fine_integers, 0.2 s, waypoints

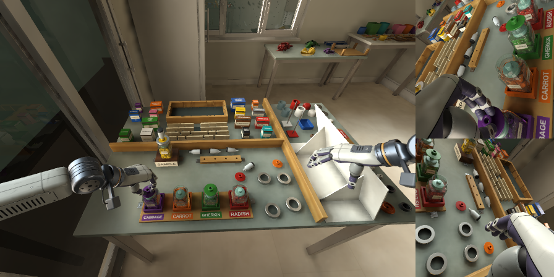R 400 -400 243, 0 0 -100, 71 71 0, 96, tips 15 -12 123, 21 106 124, 4 106 125, -13 107 122, -28 104 102. L 424 204 135, -1 -1 -100, -64 77 0, 10, tips 15 -33 124, 24 -57 125, 5 -60 125, -10 -43 56, -22 -41 51. Base. Camera 130 -3 698, 70 -3 -72, -4 -100 0
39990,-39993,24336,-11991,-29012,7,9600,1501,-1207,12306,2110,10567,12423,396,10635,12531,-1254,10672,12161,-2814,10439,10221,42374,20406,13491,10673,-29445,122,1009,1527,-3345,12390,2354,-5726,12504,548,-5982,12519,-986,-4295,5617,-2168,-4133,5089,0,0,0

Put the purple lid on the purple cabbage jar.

40024,-39978,24333,-11990,-29011,9,9600,1492,-1201,12307,2112,10562,12425,393,10631,12533,-1256,10666,12164,-2814,10435,10224,42383,20397,13477,10673,-29450,130,1605,1527,-2945,12390,2354,-6126,12504,548,-6382,12519,-997,-4319,5607,-2115,-4089,5132,0,11,-4
